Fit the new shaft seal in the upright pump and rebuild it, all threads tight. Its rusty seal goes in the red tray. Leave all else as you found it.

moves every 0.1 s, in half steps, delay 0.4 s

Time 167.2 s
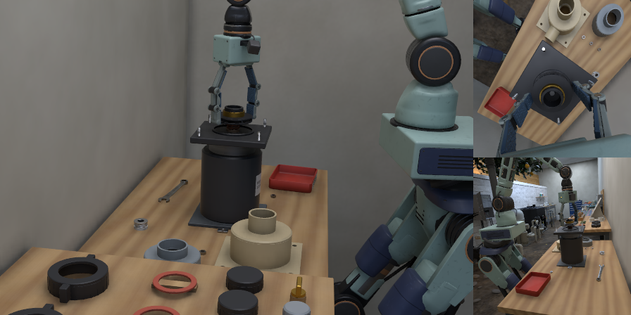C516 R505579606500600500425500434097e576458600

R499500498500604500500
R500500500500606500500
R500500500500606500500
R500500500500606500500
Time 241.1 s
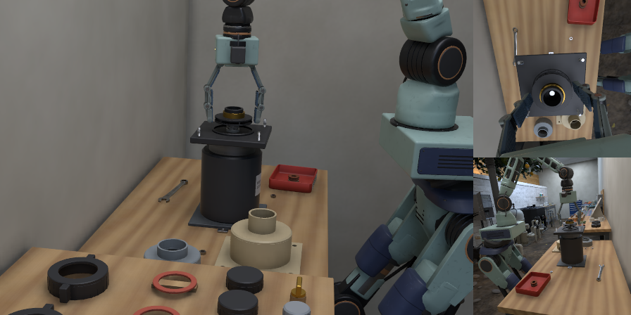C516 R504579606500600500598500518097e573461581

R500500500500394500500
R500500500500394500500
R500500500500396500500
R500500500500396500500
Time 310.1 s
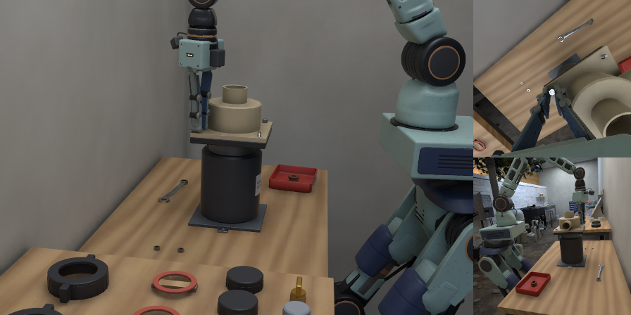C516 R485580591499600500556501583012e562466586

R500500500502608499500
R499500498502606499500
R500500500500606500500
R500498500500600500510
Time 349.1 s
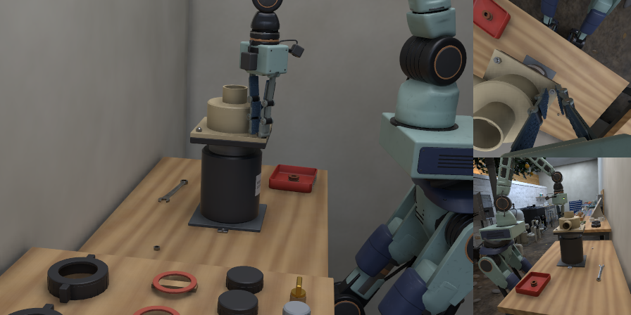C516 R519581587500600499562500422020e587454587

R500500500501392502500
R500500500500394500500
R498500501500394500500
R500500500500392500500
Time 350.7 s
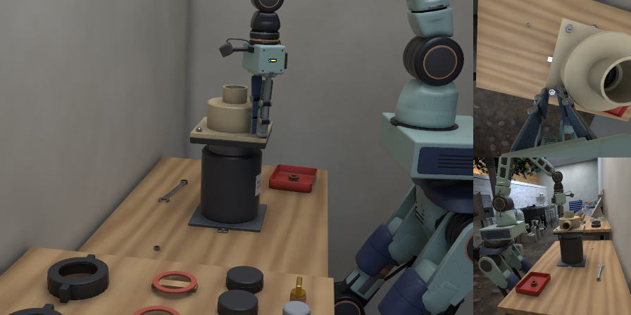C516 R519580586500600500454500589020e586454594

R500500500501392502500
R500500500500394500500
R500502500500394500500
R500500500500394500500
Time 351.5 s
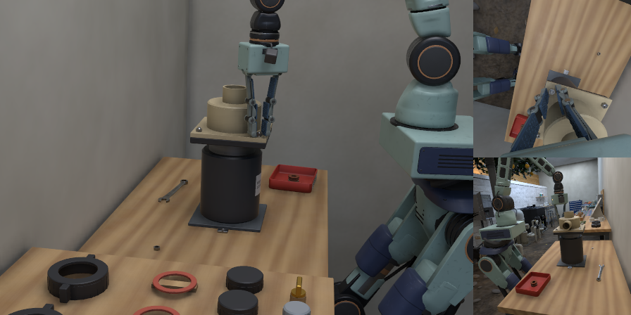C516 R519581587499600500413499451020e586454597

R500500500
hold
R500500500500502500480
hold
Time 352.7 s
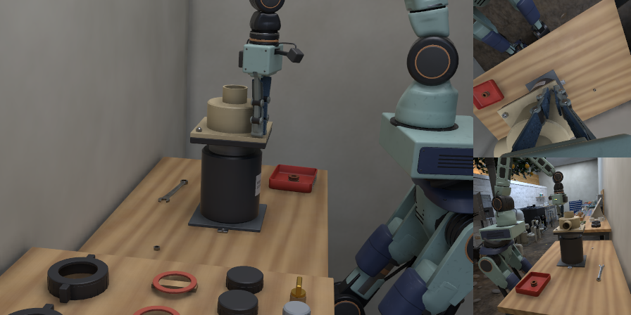C516 R519581587500600500462499408012e585454599

R499500498500608500500
R499500498500608500500
R499500498500608500500
R499500498500606500500
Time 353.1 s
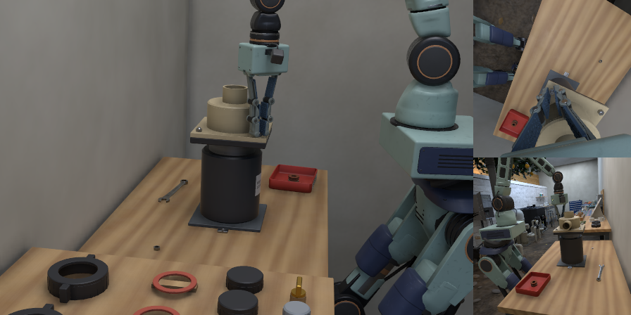C516 R519581587499600500411499455012e586454597

R499500498500608500500
R499500498498608501500
R497500499498608501500
R497500499500606500500
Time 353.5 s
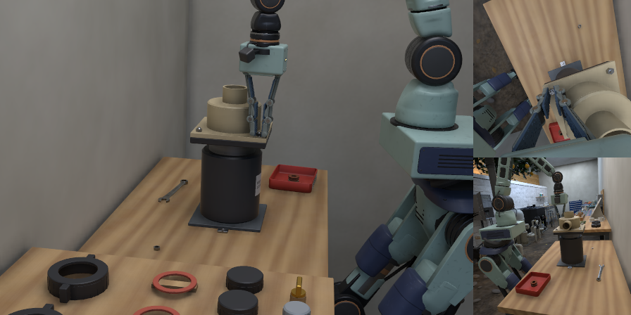C516 R519581587500600500405500532012e586454595

R497500499500606500500
R497500499498606501500
R498500501498608501500
R498500501500608500500
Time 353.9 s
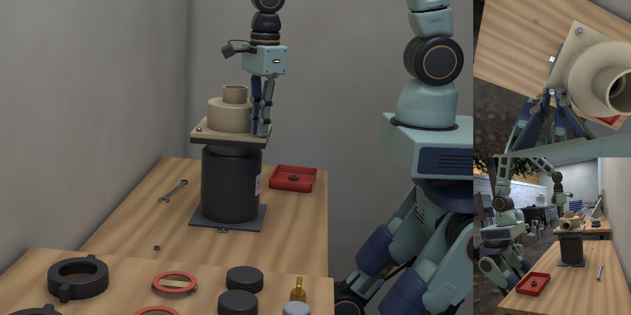C516 R519581587499600500458500591012e586454593

R498500501500608500500
R498500501500608500500
R498500501500606500500
R498500501500608500500
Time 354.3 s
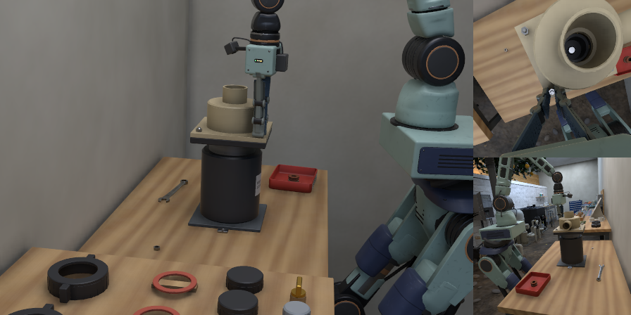C516 R519581586500600500536500593012e586454592

R498500501500608500500
R498500501500608500500
R498500501500608500500
R499500503500606500500
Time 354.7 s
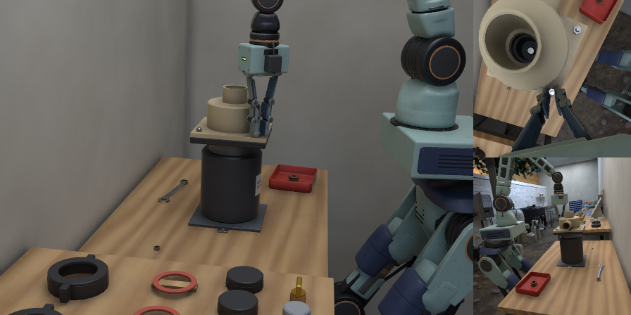C516 R519581586500600500592500538012e586454590

R501500502500600500510
R500500500500562500508
R500500500500522500500
R500500500
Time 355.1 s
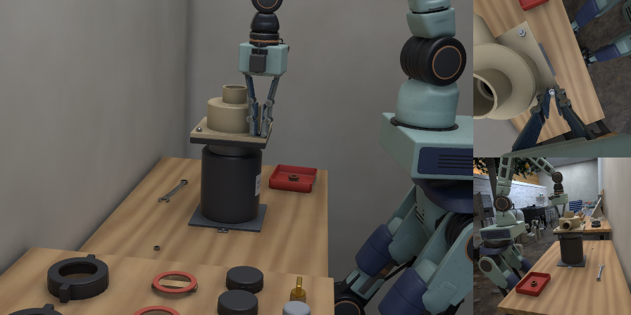C516 R519581586500600499591500460012e586454588

R500500500500492500500
R500500500501454502500
R500500500501414502500
R501500502502396499500
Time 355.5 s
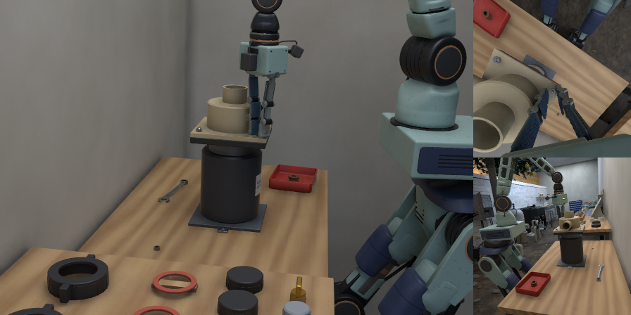C516 R519581586500600499562500422020e586454587

R501500502502394499500
R500500500500392500500
R500500500500392500500
R500500500500392500500
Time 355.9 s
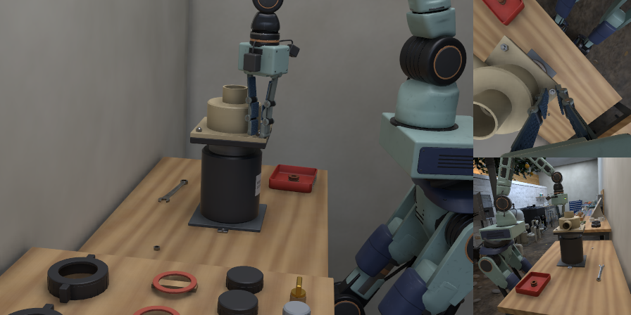C516 R519581586499600499584501446020e587454588

R499500498500392500500
R500500500500394500500
R500500500500394500500
R500500500500394500500
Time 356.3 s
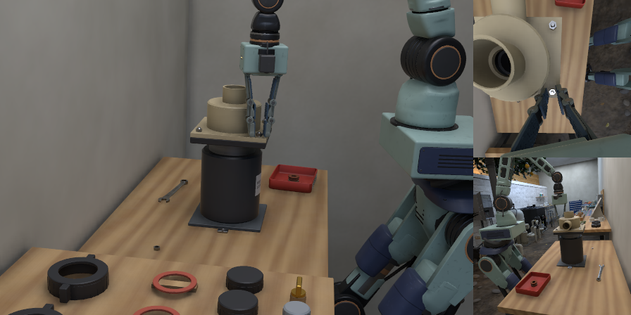C516 R519581587499600500597501523020e586454590

R500500500500392500500
R500500500500392500500
R500500500500394500500
R500500500500394500500
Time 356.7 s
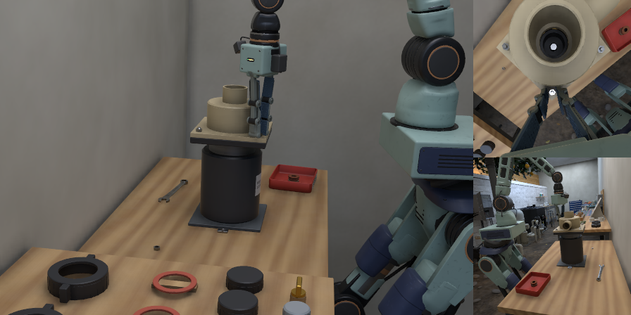C516 R519581587499600500551501586020e586454591

R500500500500392500500
R500500500500392500500
R500500500501394502500
R500500500501392502500
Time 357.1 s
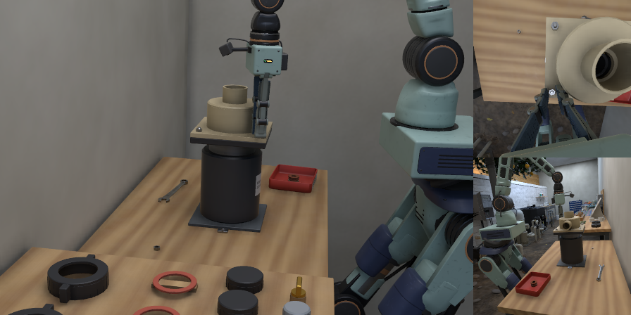C516 R519581587499600499473501596020e586454593

R500500500500392500500
R500500500502392499500
R500500500500394500500
R500500500500394500500
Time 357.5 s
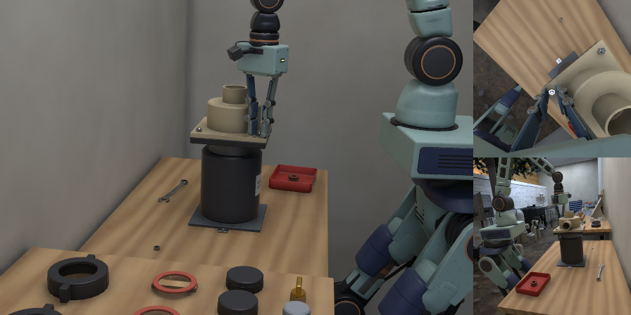C516 R519581587499600499412500548020e586454595

R500500500500394500500
R500500500500394500500
R500500500500400500500
R500500500501438502500
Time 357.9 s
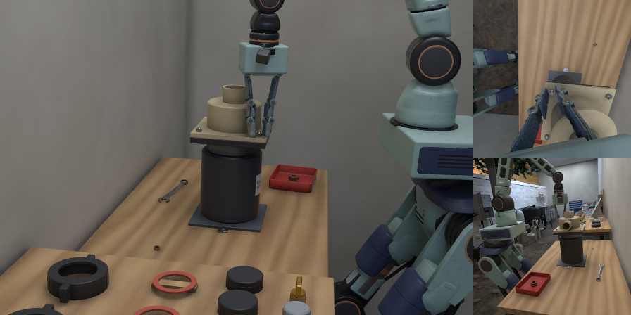C516 R519581586500600499405500469020e586454597

hold
R502500499500498500500
hold
R500500500500500500480
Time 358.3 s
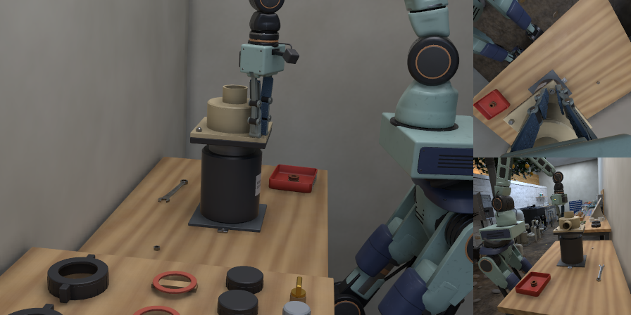C516 R519581587500600500455500411020e585454599

hold
hold
hold
hold
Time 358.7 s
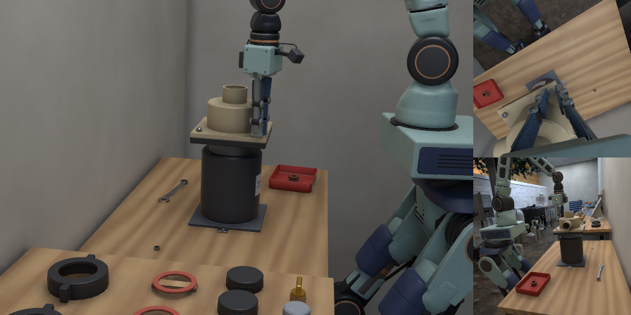C516 R519581586499600500464500407020e585454599

hold
R500500500500508500500
R500500500500546500500
R500500500498588501500
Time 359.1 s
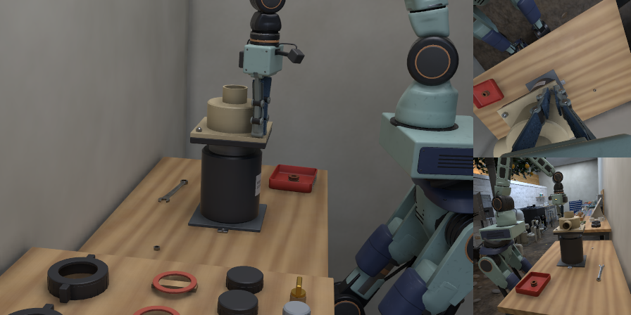C516 R519581587499600500464500407012e586454599

R500500500498606501500
R500500500499610498500
R500500500499612498500
R500500500500612500500
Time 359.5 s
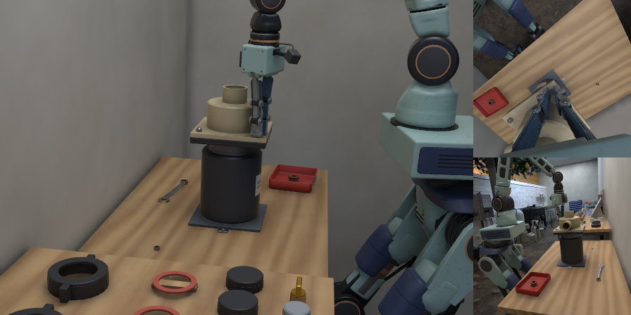C516 R519581587499600500443500418012e586454598

R500500500500610500500
R500500500500612500500
R500500500500610500500
R500500500500608500500
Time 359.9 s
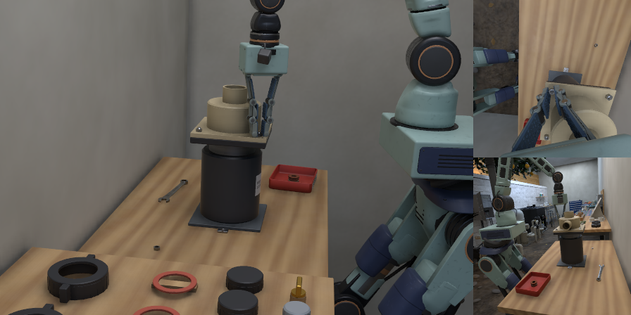C516 R519581587500600500401499486012e586454597

R498500501500608500500
R498500501500612500500
R498500501500612500500
R498500501500610500500
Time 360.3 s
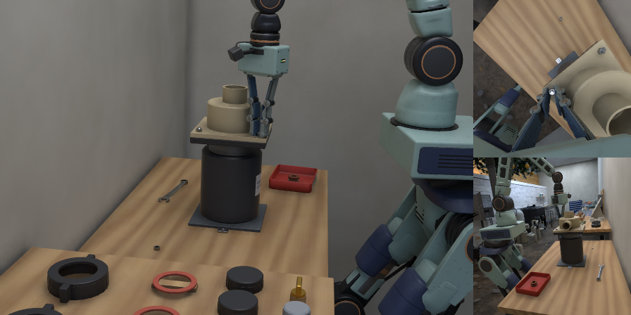C516 R519581587499600500423500564012e586454595

R498500501498610501500
R498500501498612501500
R498500501500612500500
R498500501500610500500
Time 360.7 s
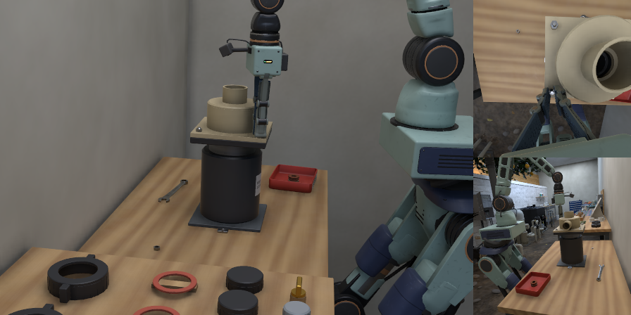C516 R519581586500600500494500600012e586454593

R498500501500612500500
R498500501500610500500
R498500501500610500500
R498500501500602500500
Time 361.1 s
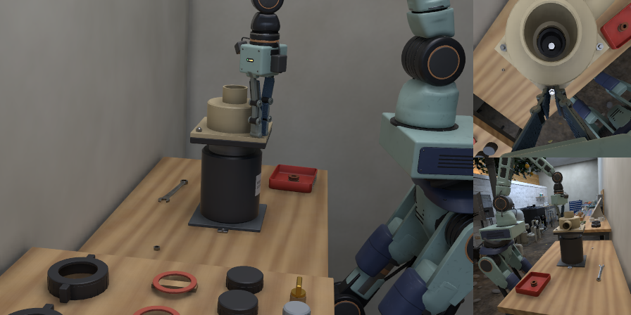C516 R519581586500600500570501571012e586454591

R498500501500564500500
R498500501500522500500
hold
hold
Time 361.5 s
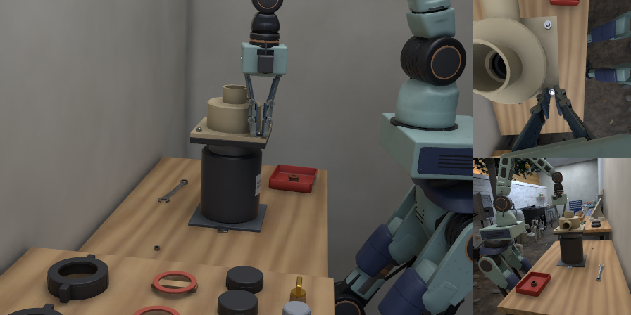C516 R519581586500600499600500497012e586454589

R500500500501500502510
R500500500501500502508
hold
hold
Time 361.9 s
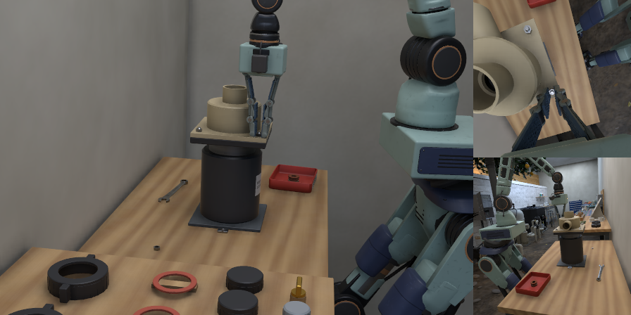C516 R519581586500600499598500478012e586454588

R500500500
R500490500
R500476500500498500500
R499464498500490500500
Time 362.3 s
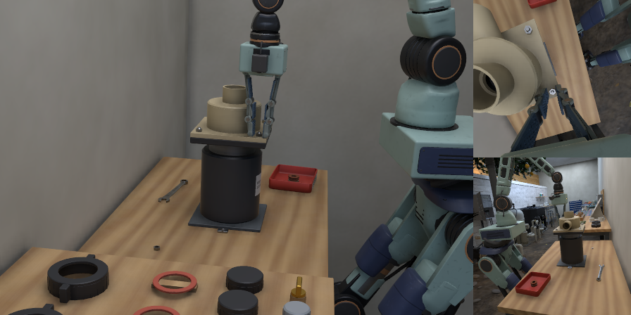C516 R519581587499600500598501478020e587454589

R496460493500480500500
R489468481500470500500
R482482471500464500500
R471504456500462500500
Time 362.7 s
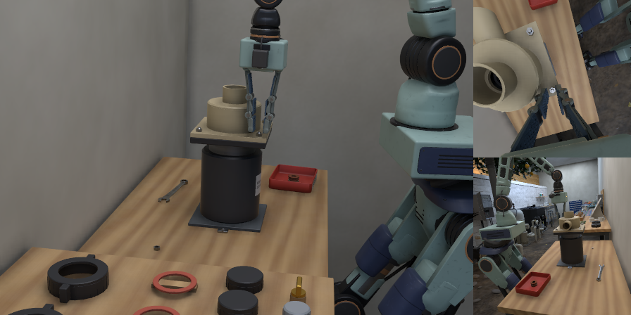C516 R519577587499600500598501479020e588454589

R466526443501462497500
R462546437502462499500
R458558434500460500500
R454564439498460501500
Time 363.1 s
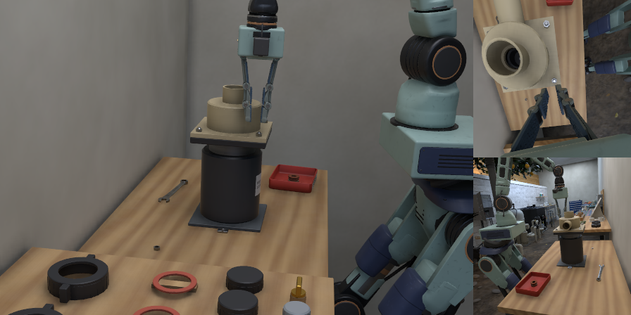C516 R516572582499600500600501502020e590453589

R448568445498462501500
R443568452499462503500
R440566459499462503500
R437566468498462501500
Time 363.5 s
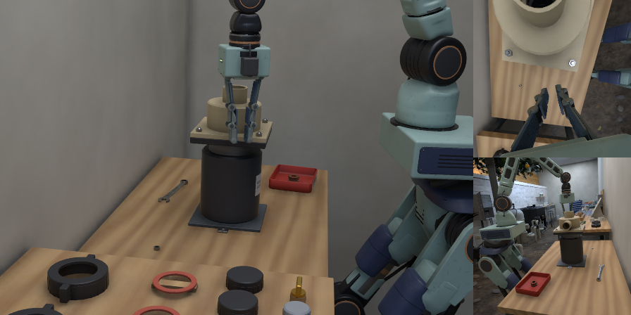C516 R507582568500600500595500531020e578458583

R431566474498462501500
R427566483499462503500
R425566487499460503500
R428568492498462501500
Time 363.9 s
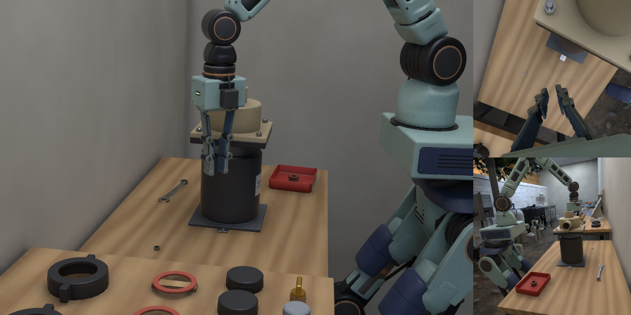C516 R495597558500600500582500557020e561468577

R433572494498462501500
R443576495499464503500
R455576495499466503500
R471564499499472503500
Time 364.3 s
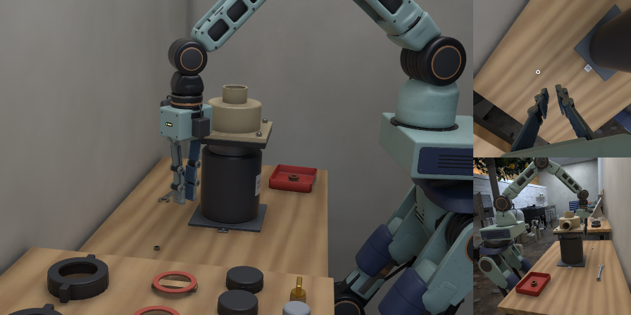C516 R479611555500600500561500579020e545483575

R487546501499480503500
R494524501499488503500
R497506499
R500500500
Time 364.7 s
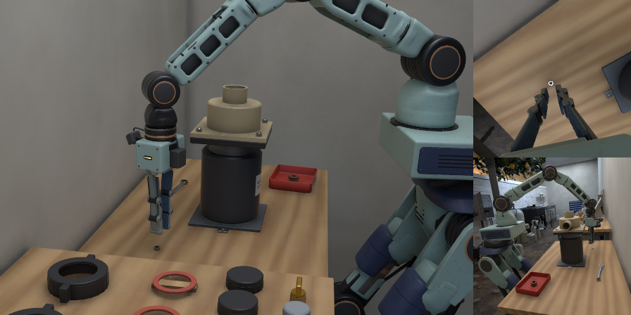C516 R468628553501600500539500592020e533501575

hold
R500502500
R501512502500502500500
R501522502
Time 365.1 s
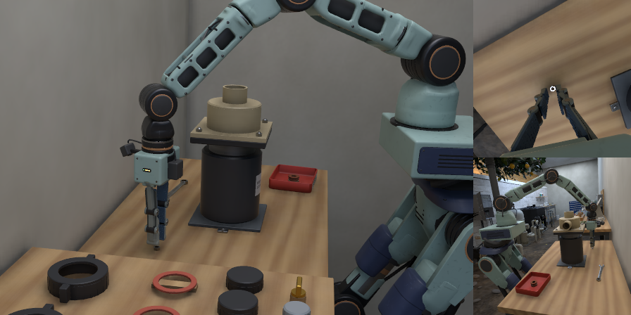C516 R466632553500600500532501595020e531507576

R499524503500502500500
R498520501
hold
R500504500
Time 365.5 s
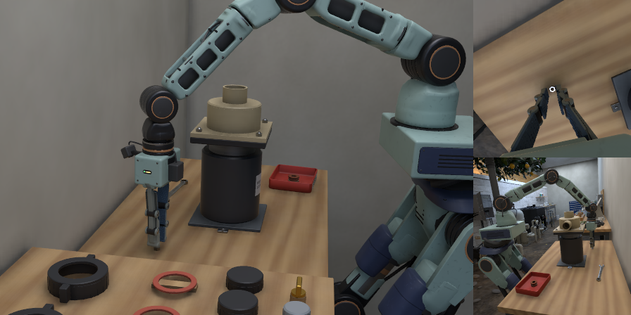C516 R467634554500600500533501595020e531507576

R500504500500500500490
R500504500500500500490
R502504499500500500490
R502502499500500500487
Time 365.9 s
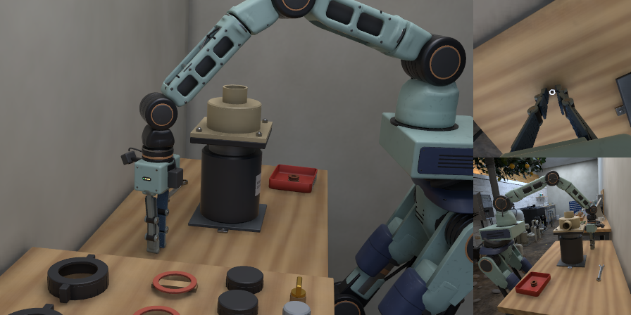C516 R466637554500600500533501594020e530510575

hold
hold
hold
hold
